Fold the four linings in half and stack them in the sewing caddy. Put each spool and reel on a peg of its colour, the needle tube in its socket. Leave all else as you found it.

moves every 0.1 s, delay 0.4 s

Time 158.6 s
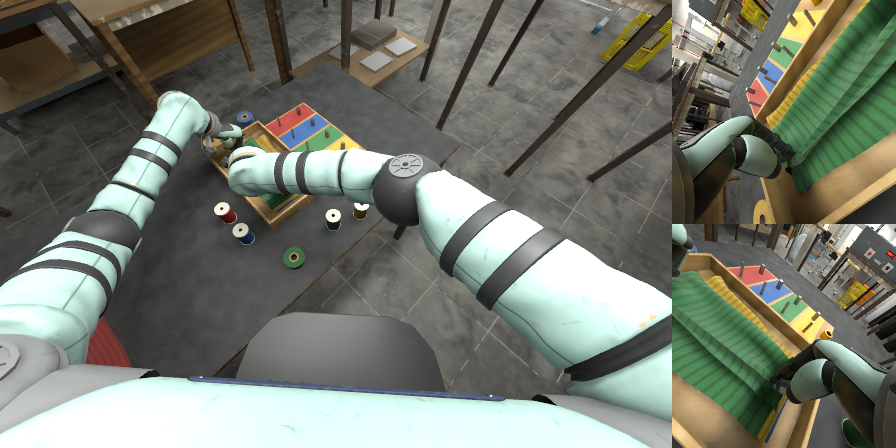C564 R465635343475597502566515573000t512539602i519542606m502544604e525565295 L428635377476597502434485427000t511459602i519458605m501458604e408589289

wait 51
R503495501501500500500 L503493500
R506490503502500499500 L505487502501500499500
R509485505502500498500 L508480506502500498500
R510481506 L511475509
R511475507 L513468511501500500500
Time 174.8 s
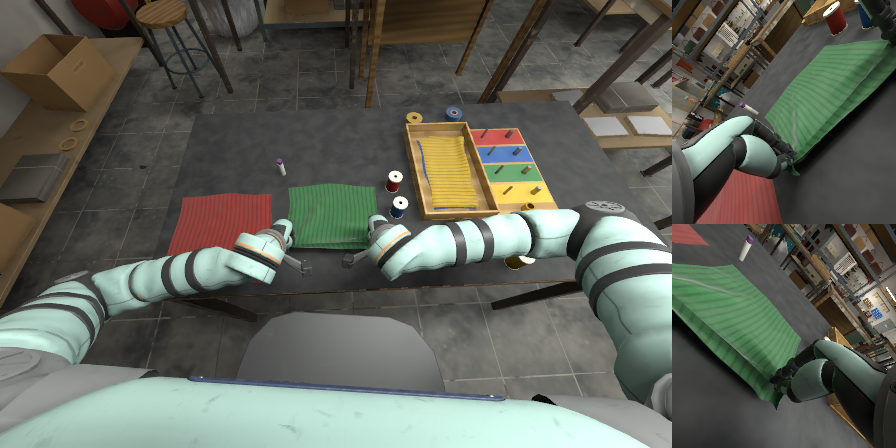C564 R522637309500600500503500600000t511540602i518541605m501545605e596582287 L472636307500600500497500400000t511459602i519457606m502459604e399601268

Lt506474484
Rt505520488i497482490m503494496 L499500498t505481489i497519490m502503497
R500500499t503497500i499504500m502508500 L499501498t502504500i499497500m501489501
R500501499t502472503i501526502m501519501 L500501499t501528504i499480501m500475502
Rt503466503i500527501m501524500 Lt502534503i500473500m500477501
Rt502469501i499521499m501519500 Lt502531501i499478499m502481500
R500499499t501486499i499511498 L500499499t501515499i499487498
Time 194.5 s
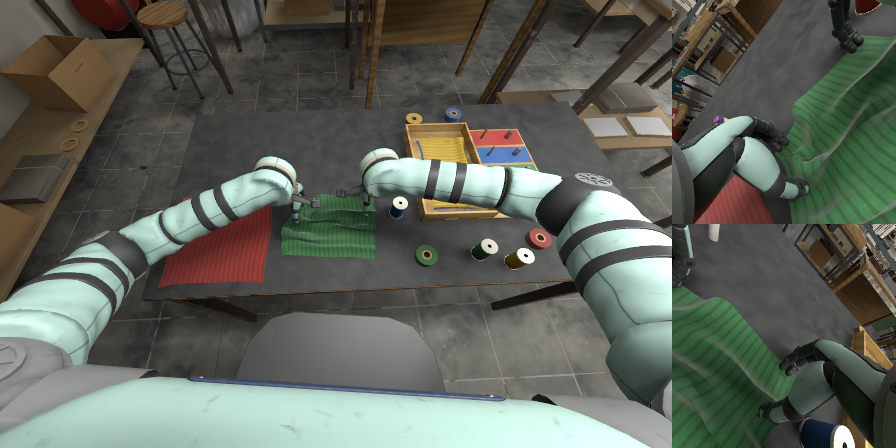C564 R520641337499597475505525597050t512507604i518569605m504570605e587576296 L475640332499597475496475403051t512493604i518430605m504429605e409596284

R503502512i500513500m500507501 L500500515i501497500
R503502512i500514500m500508501 L500500516m499499500
R504502513i500515499 L500500516i501496500
R504502513i500515499m500508501 L500500516
R503503512i500515499 L500499516
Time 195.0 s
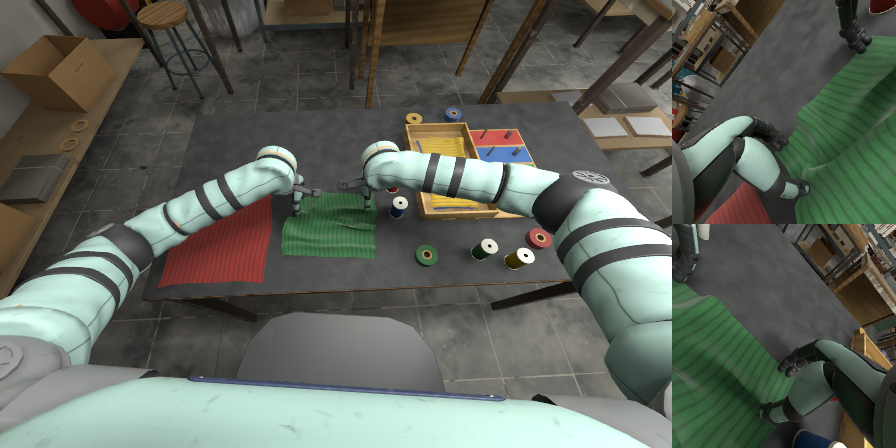C564 R521641341499597474504526597048t512507604i518566605m503569605e586576297 L475640339499597475496475403052t512493604i517429605m504428605e411595287

R503503512i500514499m500507501 L500500515i500495499
R504503513i500515499m500508501 L501500515
R504503513i500515498 L501500516i500495500
R504503513i500516498 L500500516
R504503513 L500499515
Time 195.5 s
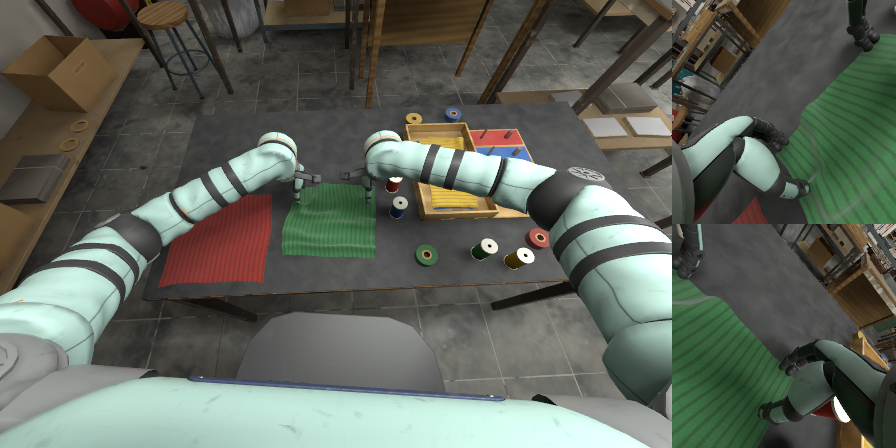C564 R522640348498597474504526597050t512507604i517569605m503571605e584575298 L475640347499597474496474403052t513493604i518429605m503428605e415593291

R503503512 L500500514m501500500
R503504510 L501500512i500497500
R503504508m499508500 L500500510
R503504507i501513498 L500500509
R503504506 L500500507
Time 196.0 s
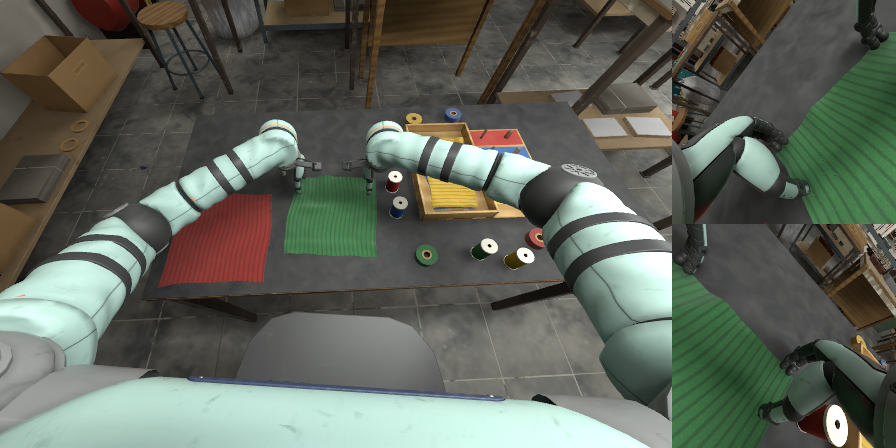C564 R523640354498597474504526597052t512507604i517572605m504571605e581575299 L475640355499597475496475403053t513493604i518428605m503428605e419591295

R503504505i501513499 L501500505
Li499496500
hold
Li500496500
Rm500506501 Li500496500
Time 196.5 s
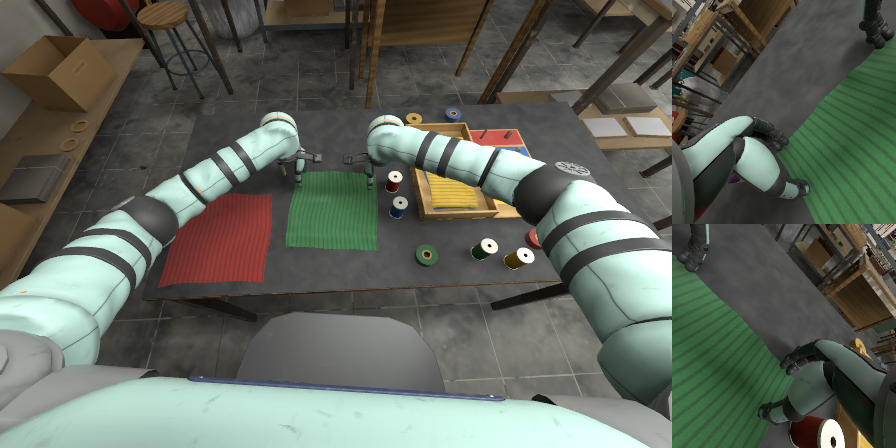C564 R524640358498597475504525597053t512507604i518572605m503572605e579574300 L475640361499597475496475403052t512493604i518429605m504428605e422589297

Rm500505501
R502502501 L500498501
R502500501 L500496501
R501496500m500504501 L500493500i500499499
R501493499i500510498e501494503 L500491498i500502500
R500494495501500500500i499500499m500501500 L500492495501501500500i500503500
R500495491503500500500i499490501m500496499 L500495491503501500500
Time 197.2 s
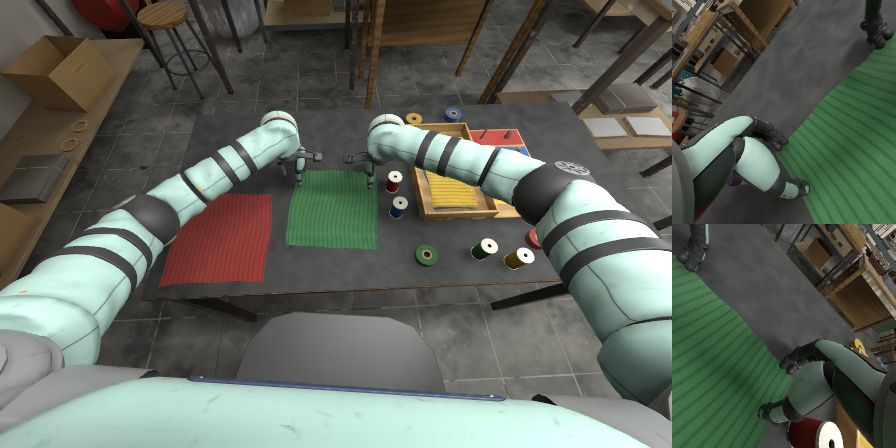C564 R524640359498597475504525597054t512507604i518573606m503574605e579574300 L476640362499597475496475403053t512493604i517426606m504428605e422589297

R499496486505501500500i500489501m500495499 L500497487505500500500
R499498483506501500500 L500498483506500500500
R500498481507500499500m500498500 L500498481507500500500
R500498480508500499500 L500498481508500500500
R499498480508500500500 L500498480508501499500
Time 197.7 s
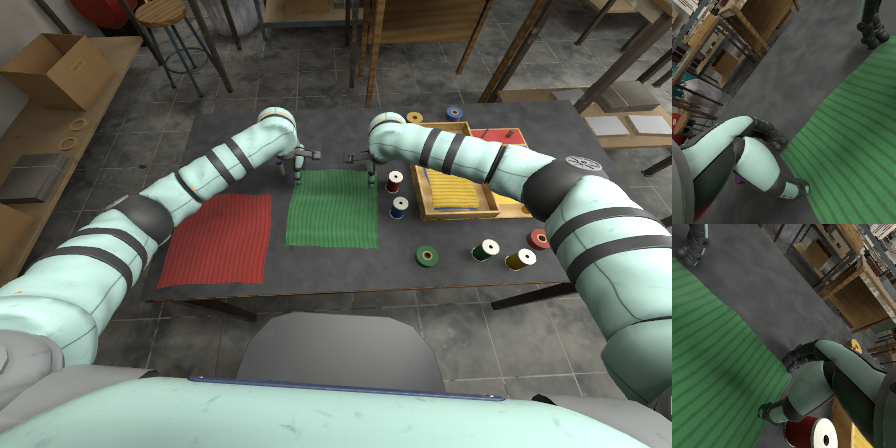C564 R524638356499597477504523597059t512507604i518580604m503576606e581572298 L475637359499597477495477403053t512493604i517427605m504428605e419589295

R499499480508501500500 L499499480508501499500e487505487
R499499479508501499500 L500499480508500500500
R499499480507500499500 L500498480508500500500
R500499484506500500500 L500499483506501500500
R500499488504500500500 L500500488504501500500
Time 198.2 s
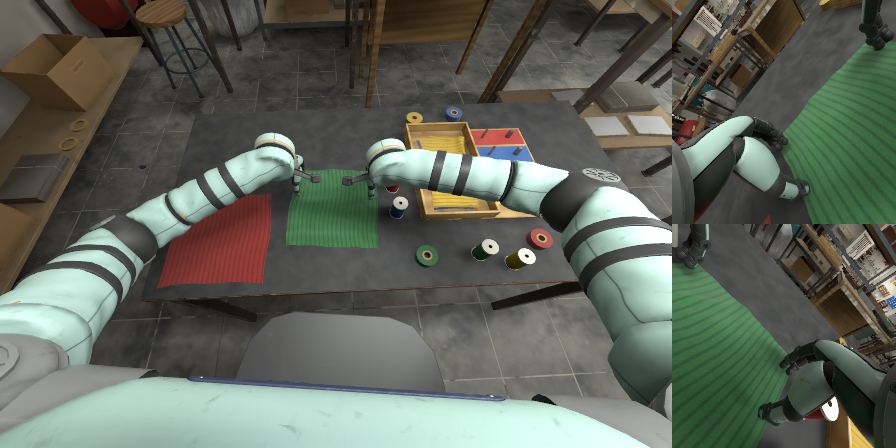C564 R523637347499600491505509599053t512507604i518572605m503572605e588575295 L475636350500600491494491401053t513493604i517428605m504428605e412593288

R500502493502500500500 L500502494
R500506497e498501500 L500506498
R500507499 L500507500
R500506499 L500506500
R500505499 L500505499
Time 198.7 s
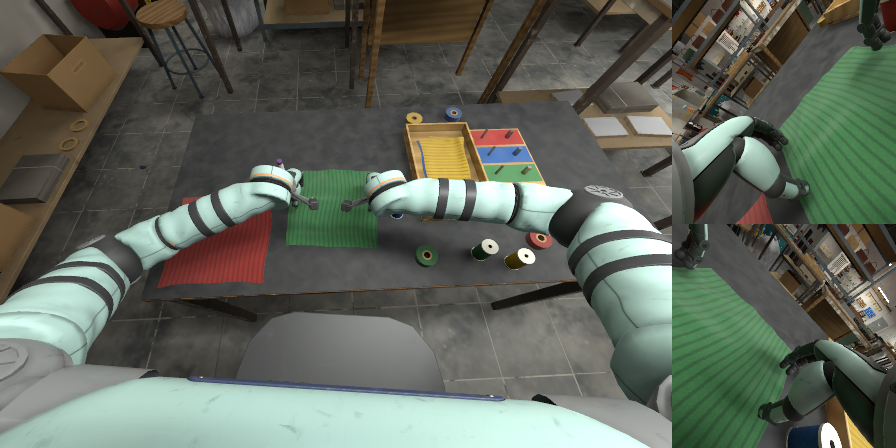C564 R523637339500600504506496600053t512507604i518572605m503572605e592579291 L475637342500600504493504400053t513493604i517428605m504428605e407597281

R500504500 L500504499
R500503500 L500503499
R501503499 L500502499
Rt501500500 L500502499
R501504499
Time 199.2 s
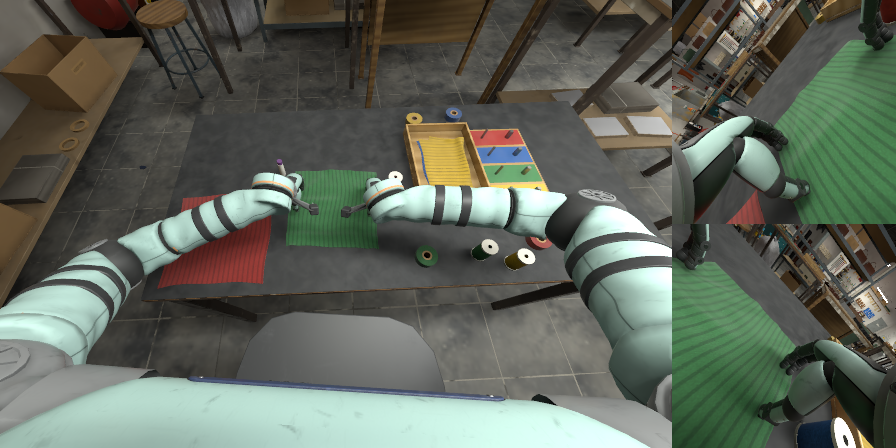C564 R523642338500600504506496600053t512507604i518572605m503572605e591580291 L475641341500600504493504400053t513493604i517428605m504428605e407598280

L500501500
hold
hold
R500502499 L500499499501500500500
R500499499t501500501 L500496499
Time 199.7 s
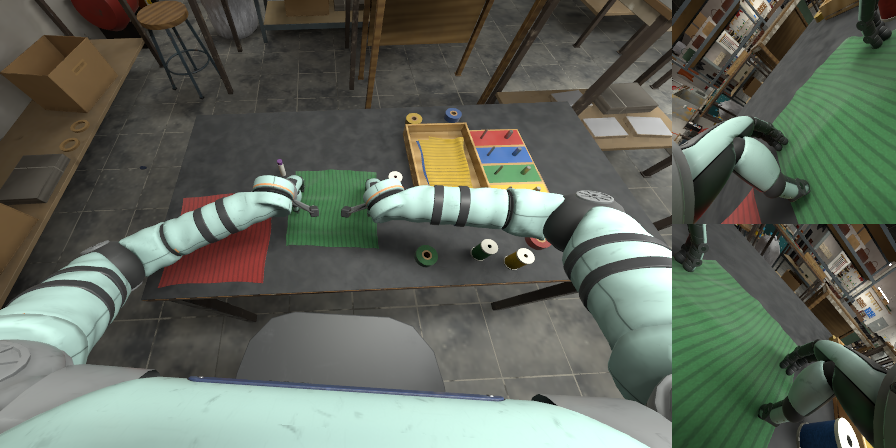C564 R523642339500600503506497600053t512507604i518572605m503572605e591581291 L475642342500600504493504400053t512493604i517428605m504428605e407598281

R501497499 L500495500
R501496500 L500494500
R500496504502500500500t501499500 L501495501501499500500
R500497508502499500500 L501497504
R501500506t499500500 L500500503
R501503502t499500500 L500502501
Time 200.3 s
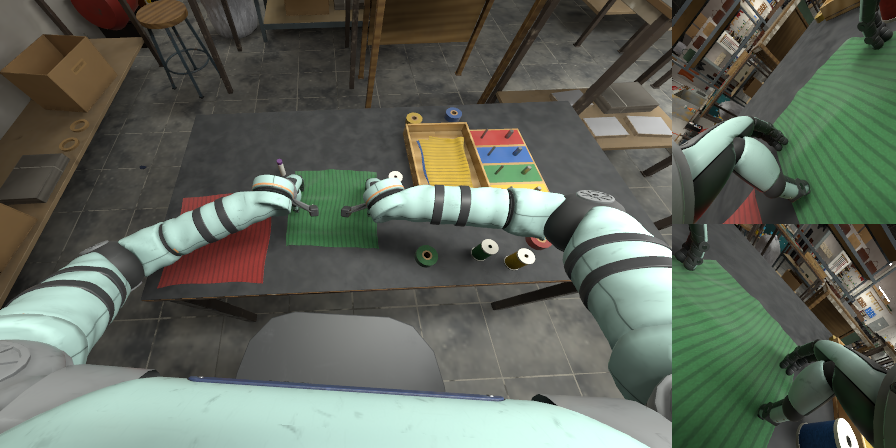C564 R523642338500600503506497600053t513507605i518572605m503572605e591580291 L475641341500600504493504400053t512493604i517428605m504428605e407598280

R500503499 L501503499
R500503498t500501500 L500502499
R501504499 L500501500
R501505499 L500501500
Rt500501500
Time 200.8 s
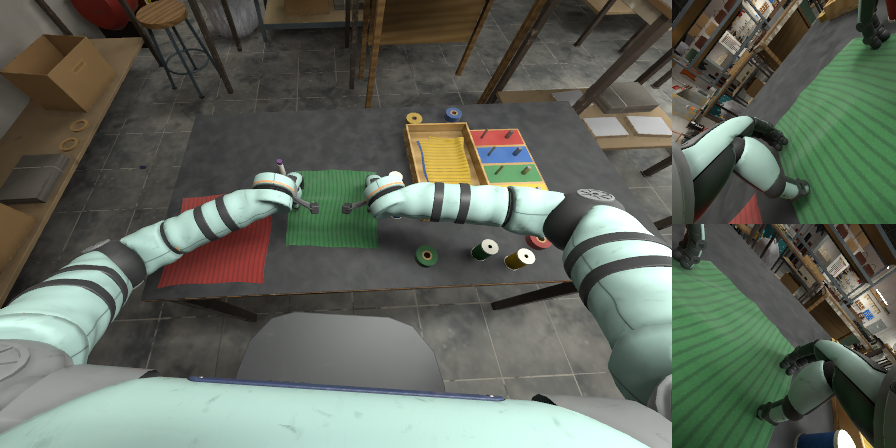C564 R523642341500600505506495600054t513506605i518572605m503572605e591580291 L475641343500600505494505400053t512493604i517428605m504428605e408598281

hold
hold
Rt500505500i500494500m500495500 Lt500494500i500505500m499505500
hold
Ri500494500m500495500 Li500505500m500505500
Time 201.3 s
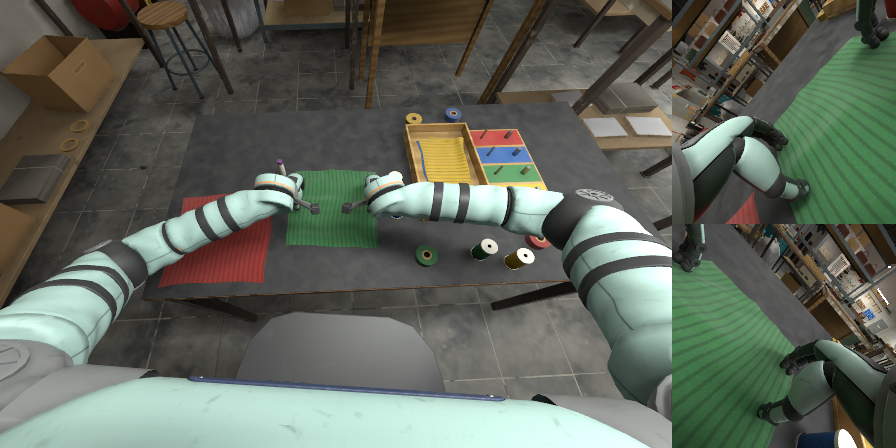C564 R523642342500600504505496600053t513506604i518572605m503572605e590580292 L475642344500600505494505400053t513493604i517428605m504428605e408598281

Rt500505500i500495500m500495500 Li500505500m500505500
Rt500506500i500495500m500495500 Lt500494500i500505500m500505500
Ri500495500m500495500 Li500505500m500505500
Ri500496500m500495500 Li500505500m500505500
Rt500506500i500496500m500495500 Lt500499500i500505500m500505500
Rt500502500i500496500m500495500 Li501505500m500505500
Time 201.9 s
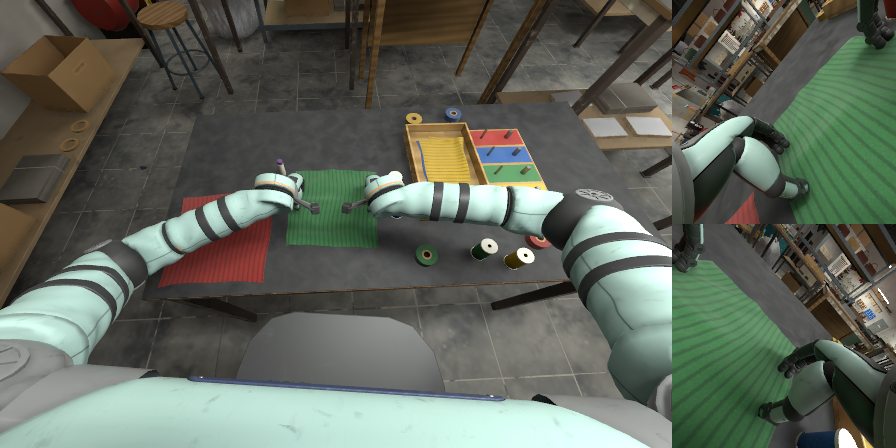C564 R523642342500600504505496600045t512507604i518564605m503565605e590580292 L475642344500600505494505400045t512492604i517435605m503435605e408598281

Ri500496500m500495500 Li501505500m500505500
Ri500496500m500495500 Li500505500m500505500
Ri500496501m500495500 Li500505500m500505500
Ri500496500m500495500 Li500505500m500505500
Ri500495500m500495500 Li500505500m500505500
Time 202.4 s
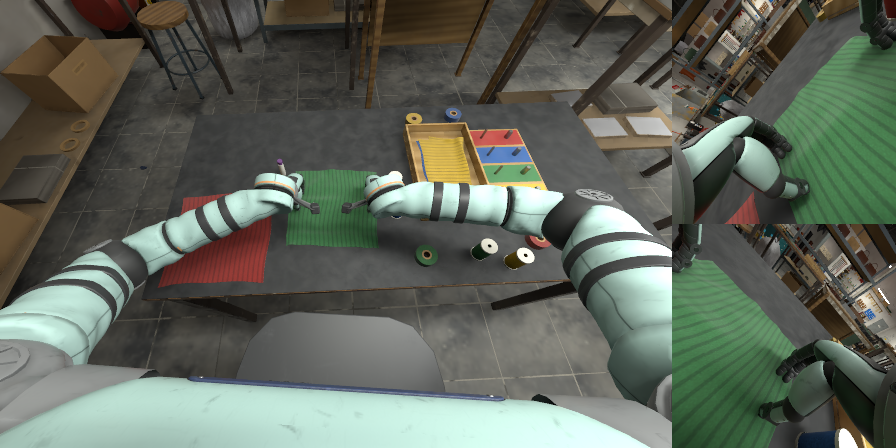C564 R523642342500600504505496600038t512507604i518558605m503558605e590580292 L475642344500600505494505400037t512493604i518442605m503443605e408598281

Ri500494500m500494500 Li500506500m500505500
Ri500495500m500494500 Li500506500m500505500
Ri500494500m500494500 Li500506500m500505500
Ri500494499m500499499 Li500506499m500505500
Ri500494499m500499499 Li500506499m500505500
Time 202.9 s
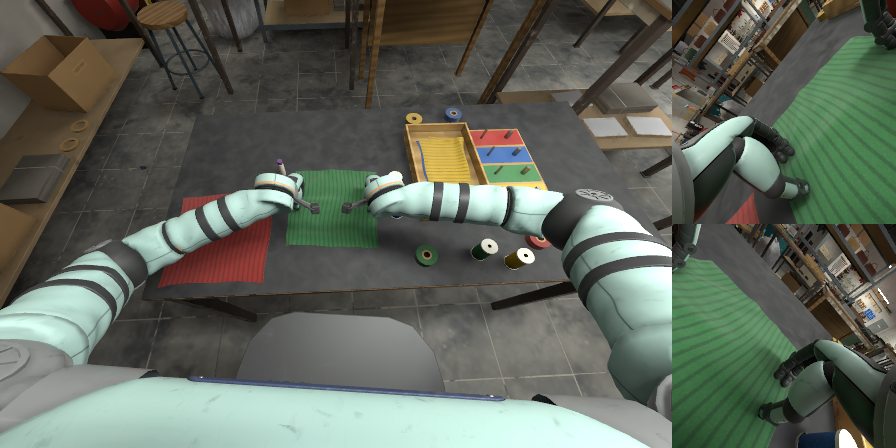C564 R523642342500600504505496600031t512507604i518551606m503550606e590580292 L475642344500600505494505400030t512493604i518450606m503450605e408598281

Ri500494499 Li500505499m500505500
Lt500495500
Ri500496499 Lt501486499i499504498m500502498
Rt501512500i499497499m500497499 Lt501478497i498508496m501505497
Rt501520498i499493497m500494498 Lt502473496i498511495m501506497
